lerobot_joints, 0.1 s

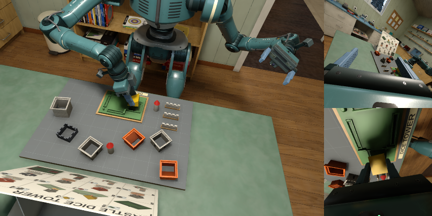R joints 65 31 -74 103 -100 79 150, 429 -35 874, -3 34 -94, -99 -12 -1, 43. L joints -26 30 68 117 -64 71 -30, 324 469 1057, 89 -45 -7, -40 -85 36, 110. Torso joints 373. Base. Camera 982 109 1520, -64 -2 -77, -16 98 10
{"right_j1.pos": 65.3, "right_j2.pos": 31.4, "right_j3.pos": -73.7, "right_j4.pos": 102.6, "right_j5.pos": -100.2, "right_j6.pos": 79.3, "right_j7.pos": 149.8, "right_grip.pos": 39, "left_j1.pos": -26.4, "left_j2.pos": 30.0, "left_j3.pos": 67.6, "left_j4.pos": 116.9, "left_j5.pos": -64.4, "left_j6.pos": 70.6, "left_j7.pos": -30.1, "left_grip.pos": 100, "t1.pos": 373.0, "forward.pos": 0.0, "left.pos": 0.0, "turn_left.pos": 0.0}

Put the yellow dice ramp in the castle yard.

{"right_j1.pos": 64.1, "right_j2.pos": 31.1, "right_j3.pos": -74.4, "right_j4.pos": 104.2, "right_j5.pos": -103.8, "right_j6.pos": 77.8, "right_j7.pos": 157.2, "right_grip.pos": 34, "left_j1.pos": -26.4, "left_j2.pos": 30.0, "left_j3.pos": 67.6, "left_j4.pos": 116.9, "left_j5.pos": -64.4, "left_j6.pos": 70.6, "left_j7.pos": -30.1, "left_grip.pos": 100, "t1.pos": 373.1, "forward.pos": -0.1, "left.pos": -0.2, "turn_left.pos": 0.0}
